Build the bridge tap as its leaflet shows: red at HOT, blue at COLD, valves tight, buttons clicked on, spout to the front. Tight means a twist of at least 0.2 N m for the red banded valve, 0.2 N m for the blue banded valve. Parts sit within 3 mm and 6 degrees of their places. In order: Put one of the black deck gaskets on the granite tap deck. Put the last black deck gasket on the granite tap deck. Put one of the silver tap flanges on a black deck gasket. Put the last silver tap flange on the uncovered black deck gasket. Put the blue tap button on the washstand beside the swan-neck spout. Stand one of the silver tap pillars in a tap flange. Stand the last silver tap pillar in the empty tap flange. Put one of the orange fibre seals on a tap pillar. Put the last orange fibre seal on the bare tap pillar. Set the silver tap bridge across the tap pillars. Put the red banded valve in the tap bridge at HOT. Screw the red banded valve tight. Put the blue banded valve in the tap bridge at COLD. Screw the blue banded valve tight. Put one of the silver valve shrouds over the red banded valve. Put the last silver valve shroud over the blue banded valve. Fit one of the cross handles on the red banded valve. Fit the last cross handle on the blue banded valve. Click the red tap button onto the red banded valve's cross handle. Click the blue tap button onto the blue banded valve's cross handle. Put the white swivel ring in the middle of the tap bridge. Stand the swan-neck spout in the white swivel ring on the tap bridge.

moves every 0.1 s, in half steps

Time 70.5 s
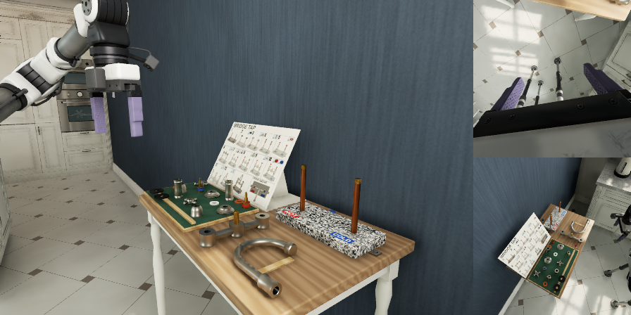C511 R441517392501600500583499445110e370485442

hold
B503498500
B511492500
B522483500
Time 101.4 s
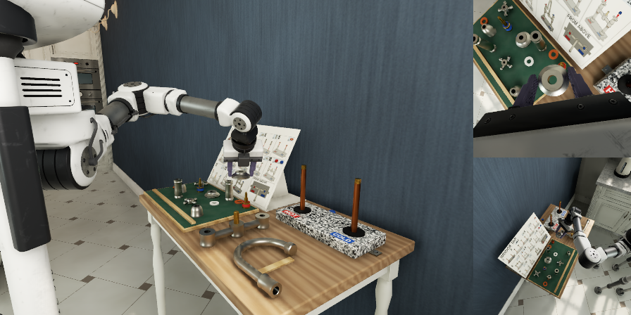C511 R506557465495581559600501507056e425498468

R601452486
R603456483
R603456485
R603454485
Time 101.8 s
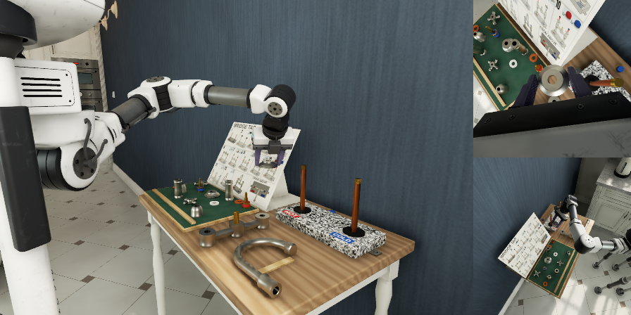C511 R527548462495581559600501508056e444495463

R603456485
R601460486
R595466487
R573482489500502498500e563512467
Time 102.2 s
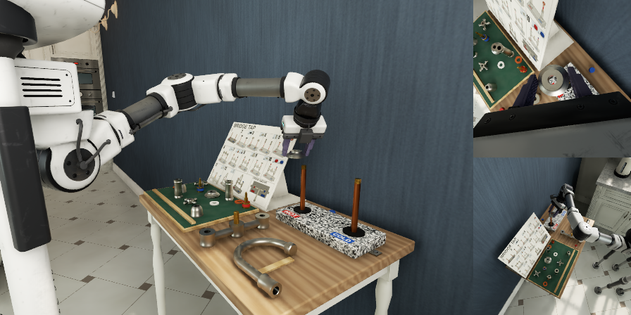C511 R547540459495581559600501508056e462494454

R547496492
R520504500
R506502501
hold
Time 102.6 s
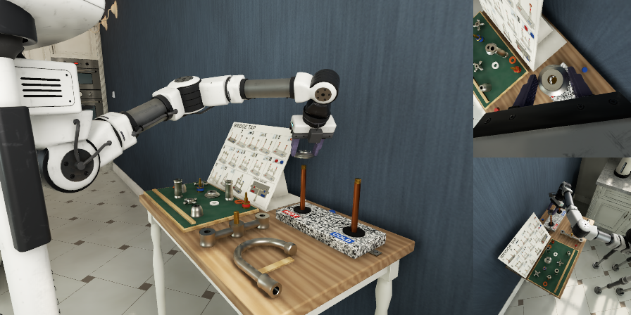C511 R551541458496581559600500507056e467496451

hold
hold
R500512500
R500524500502500502500
R500532502
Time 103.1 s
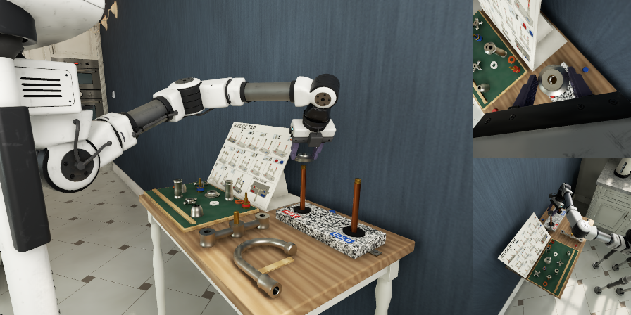C511 R551544458495580559600501507056e467497451

R500530500
R500528500
R500528500
R500542500
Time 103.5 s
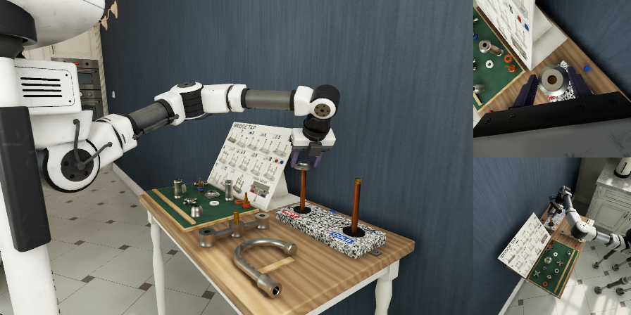C511 R551550458496580559600501507056e468500452

R500560500
R500572500
R500572500
R500574500
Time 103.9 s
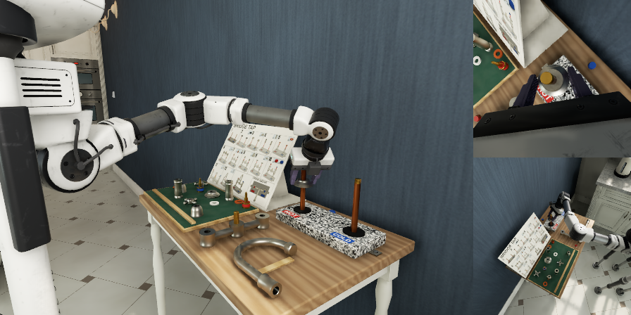C511 R551565458495580559600501507056e469506454

R500574500
R500572500
R500568500
R500554502
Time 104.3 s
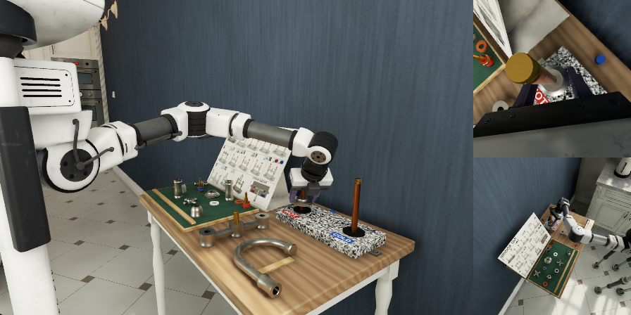C511 R551579458496580559600501507056e470513454

R500536500500500500514
R500516502
hold
hold
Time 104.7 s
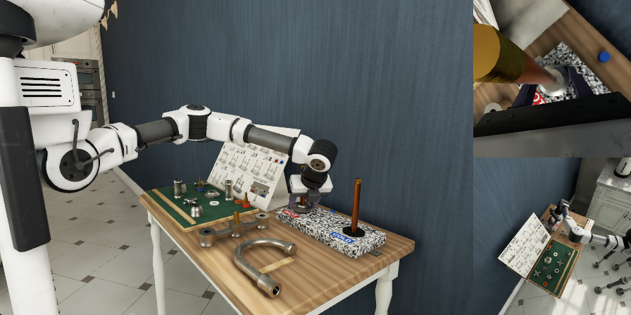C511 R551582458496580560600501507066e471515454

hold
hold
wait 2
R500486488
R501466475
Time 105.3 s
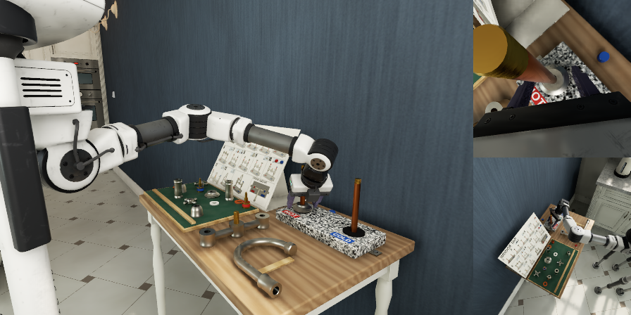C511 R551581457495580560600501507070e471515454

R505436452e510476488
R504416440500500500503e512454479
R493408434e506440478
R480410443500502500500e493440487
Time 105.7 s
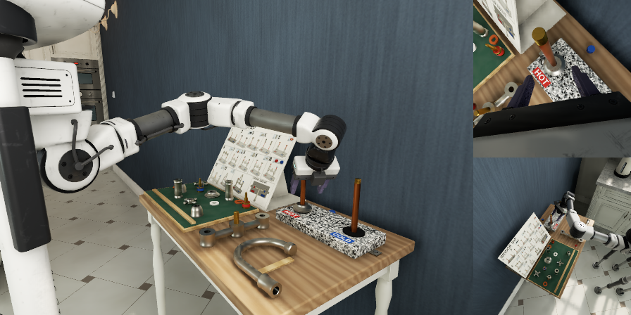C511 R551564446496580560600500506073e472506451

R456436472500506500500
R436466505498508500500
R413492536498510502500
R403504553498512502500
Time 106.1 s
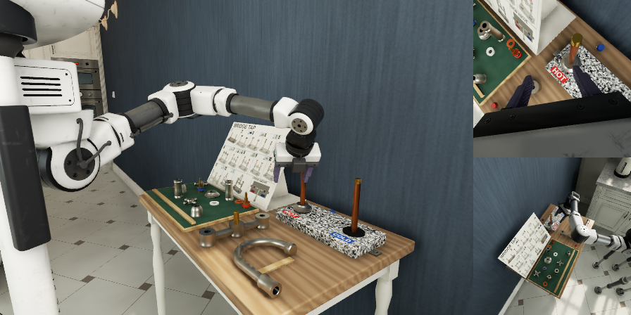C511 R537558448500580559600501500073e462499456

R399510564500514500500
R401510567500514500500e377494546
R404510571500512500500e373500538
R407510574498512500500
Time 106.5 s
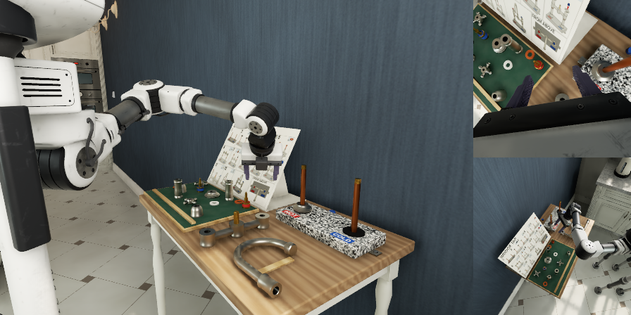C511 R517560461506580559600500490073e437497466

R408510578498512500500
R410510582500512502500
R415508583500512502500
R418508586500514500500
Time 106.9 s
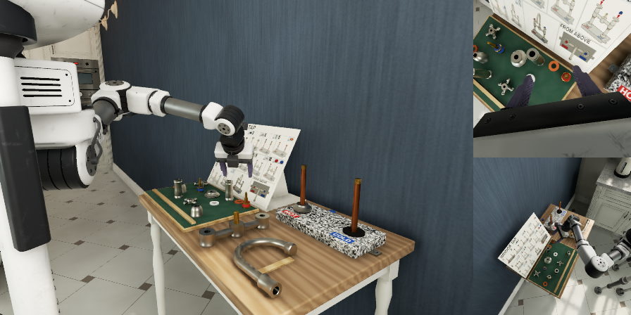C511 R500561478511581558598501481073e411497468

R420508588498514500500e377518486
R422510589498512500500
R427510592500512500500
R432514589500512500500
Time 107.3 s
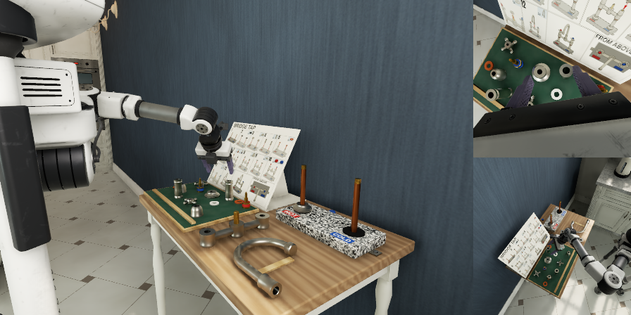C511 R485563497516581556596500472073e388501464

R445536572500510500500
R462558553500506500500
R479566529
R492552512
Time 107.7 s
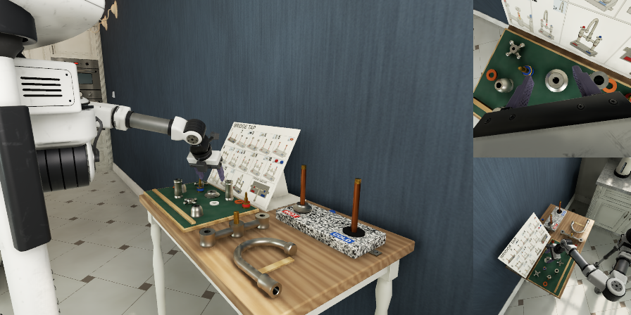C511 R478574506518581556595500468073e379507463

R498530500
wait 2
R500500500
hold
R500506500
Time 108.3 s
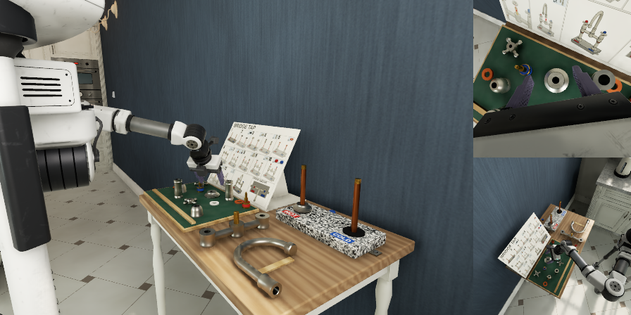C511 R478576506518581556595500468073e379509463

R502518500
R502534500
R502546502e502534508
R502546502
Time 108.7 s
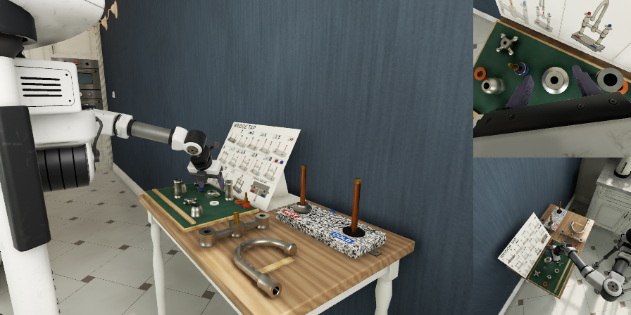C511 R478582506518581556595500468073e380513464

R502538500
R500522500
hold
hold
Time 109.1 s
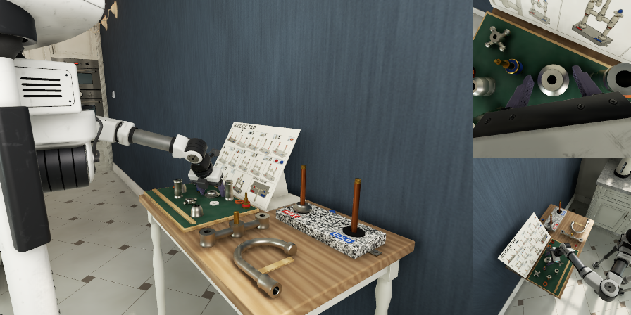C511 R478588506518581556595500468073e380516465

R500500500
R500500500500502500460
R500500500500502500460
R500500500500500500460
R500500500500500500460
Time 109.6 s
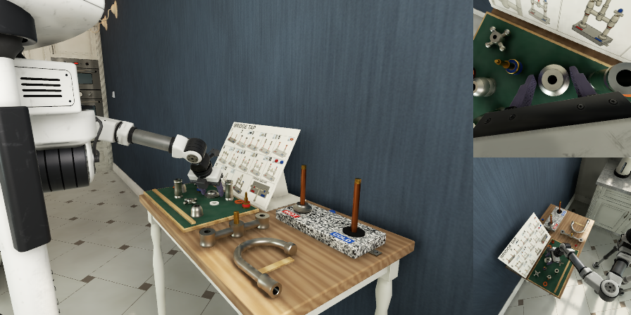C511 R478588506519581555595500468058e380516465

R500500500500500500460
R500500500500500500490
R500500500500500500490
R500500500500500500490
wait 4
R500482500
R502458500
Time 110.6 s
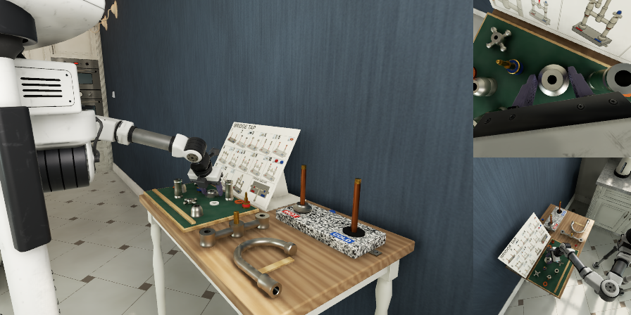C511 R478586506519581555595500468057e380516465

R505422495
R511402485
R529406463
R548426443
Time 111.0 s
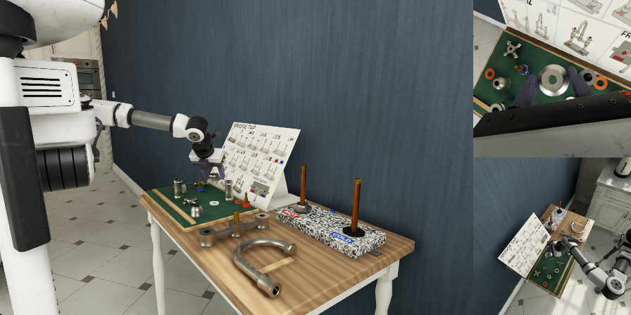C511 R482568501519581555595500468057e381506463

R564450426e556472515
R573464418
R578472413
R578474413
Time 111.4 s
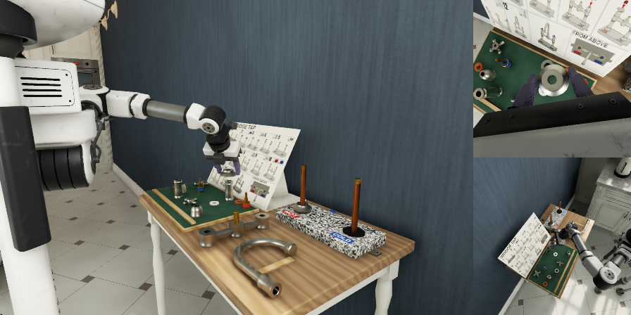C511 R496561484519581555595500468057e395500466

R581474416
R581472418e601506516
R584472420e607522515
R584474420e609516506
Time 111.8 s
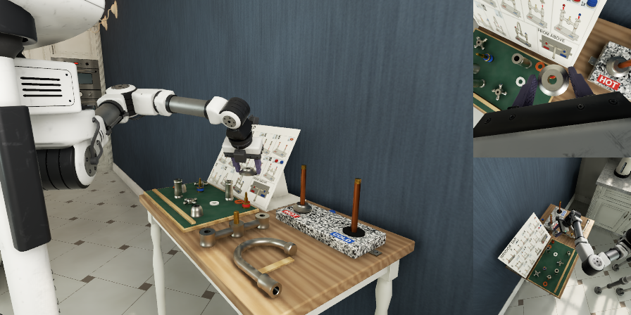C511 R513556468518581555595500468057e415500469

R586472423
R588470423
R589472425
R591474426
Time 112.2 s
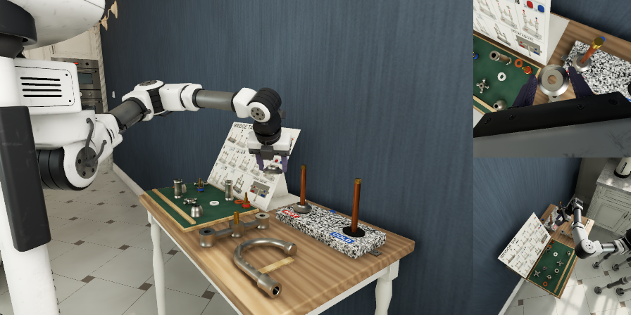C511 R530551452518581555595500468057e438498465

R592472430
R592472430e605496454
R592472432e600500449
R595472434e597502444
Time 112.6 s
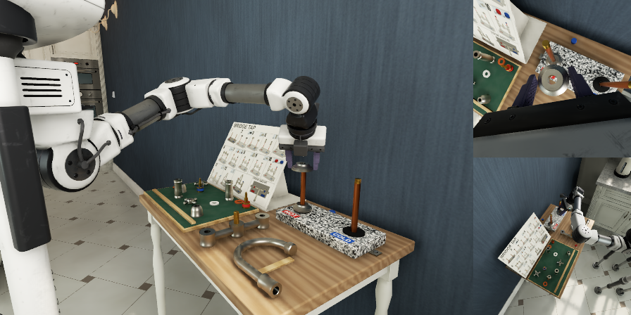C511 R549545438518581555595501468057e459496456

R597472437
R597472437
R598474439
R593478444
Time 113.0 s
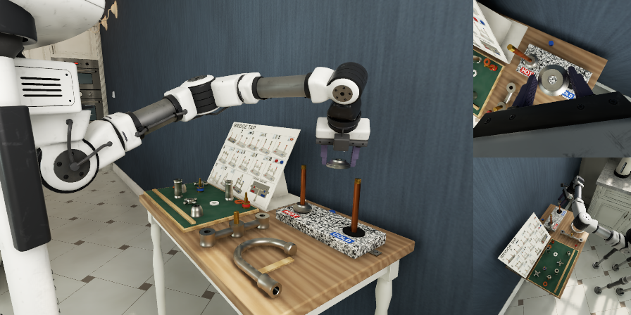C511 R569540425518581555595501468057e478496441

R571492459
R546506476
R521510492
hold
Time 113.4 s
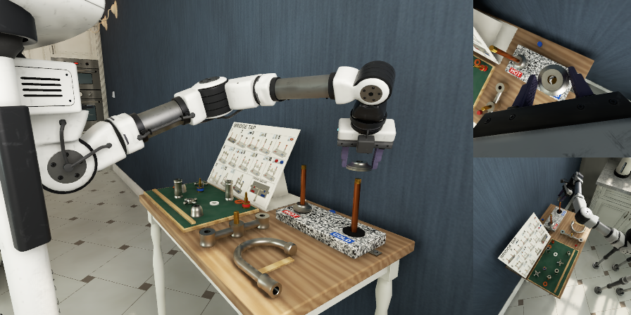C511 R577541421518581556595500468057e487498432

hold
R500498500
hold
R500506500
R498520500
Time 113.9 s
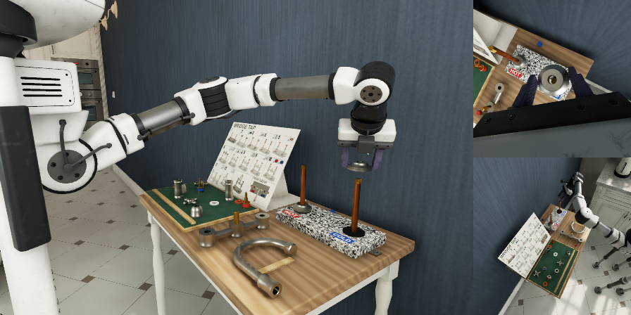C511 R577541421519581556595500468057e487498432

R498532500
R500534498
R500534498
R500540498
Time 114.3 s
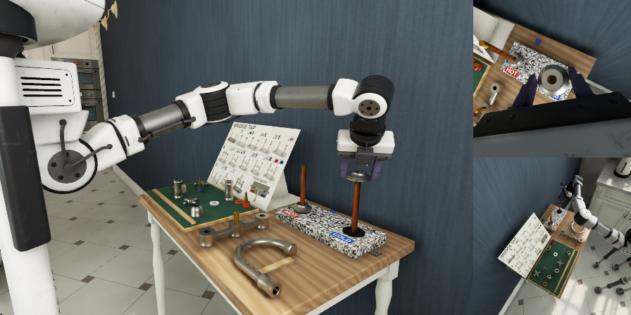C511 R577548420519581556595500468058e487501433

R500556500
R500570502
R502580500
R500584502
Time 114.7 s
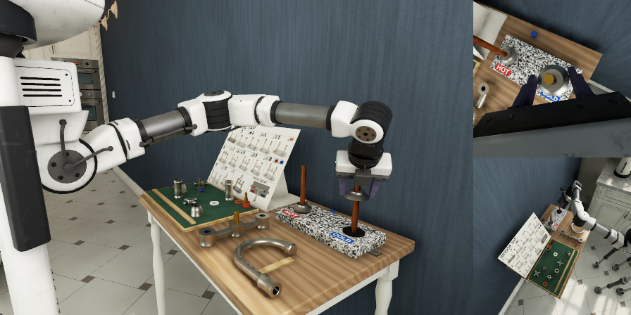C511 R577561420518581556595500468057e488507434

R500584502e507548507
R500582502
R502572500
R500558502
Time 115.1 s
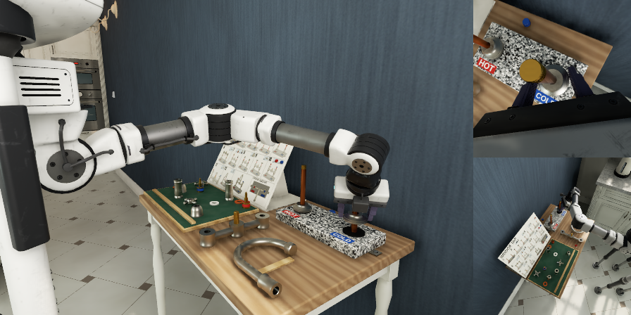C511 R576577420519581556595500468057e490515435

R502544502498500500512
hold
hold
hold
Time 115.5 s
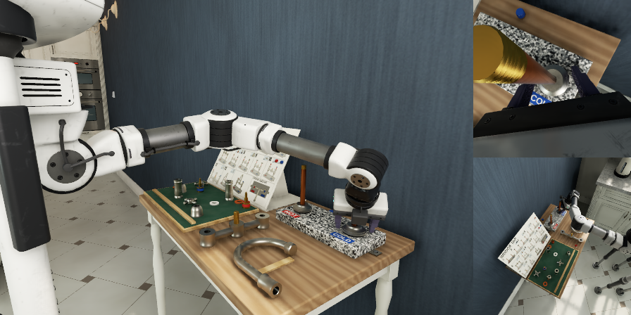C511 R577582420519581556595500468069e490518435

R500500502
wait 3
R496486493
R492468479
R487440458
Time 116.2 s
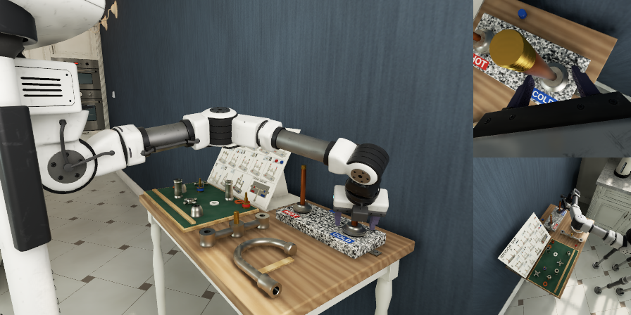C511 R576578418519581556595500468069e490517435

R483420444
R479406439
R479400447498500500466
R481396467495502503500
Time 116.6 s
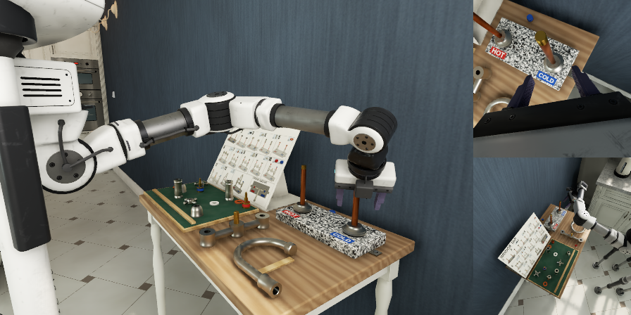C511 R572559407519581555595499468069e490507432

R484398493489504506500e483458506
R493414534485504507500
R500436571483504508500
R507462596481506508500
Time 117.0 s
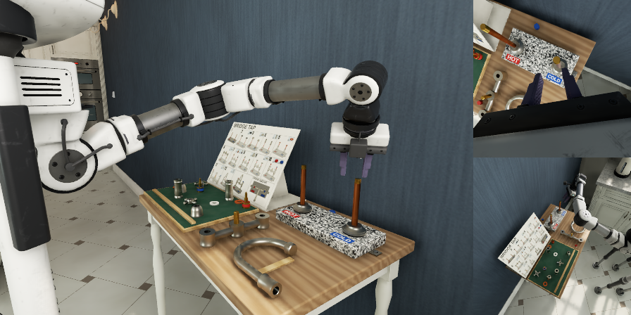C511 R571543415516588546594501465035e485500435

R511480606481506508500
R514492609481506506500
R515496611483506506500
R515498611483506506500
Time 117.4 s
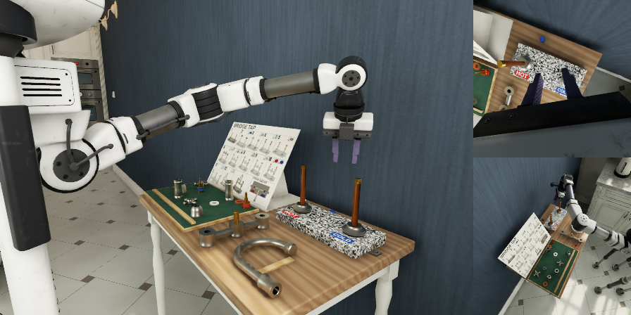C511 R574541437514593533592501460035e480501442

R514500609485506507500
R514504607485506507500
R515512605485504505500
R512534591487504505500
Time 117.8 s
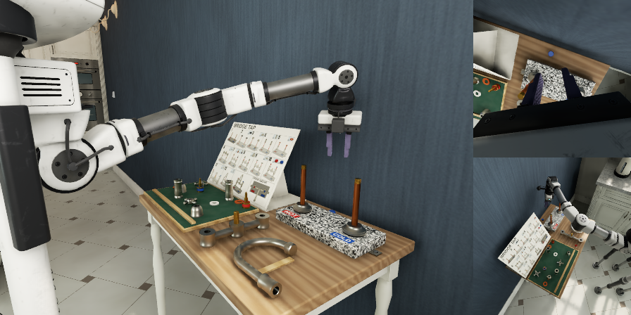C511 R577542459510597522590500457035e482504441

R510560569491504504500
R506584542495502503500
R504592520498500500500
R501594506
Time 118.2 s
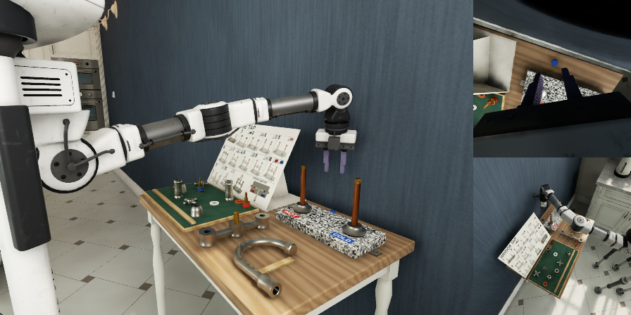C511 R578559467508598518590501456035e485512440

R500594502
R500596500
R500592500
R500574500
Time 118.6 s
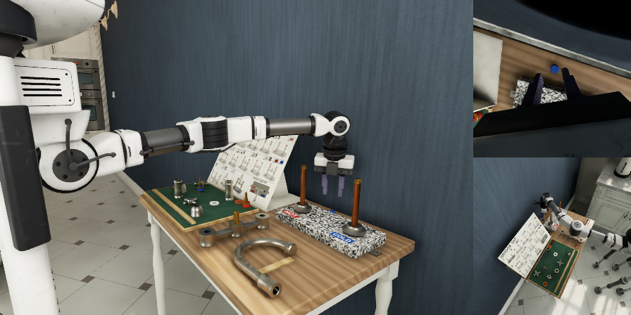C511 R578578467508598518590501456035e483522444

R502554500
R502528500
hold
hold
hold
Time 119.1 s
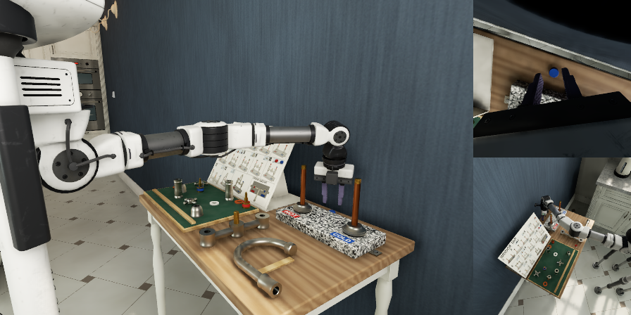C511 R578583467508598518590500456035e483525444

hold
R500518498
R501536496502500498500
R500546498
R500538500
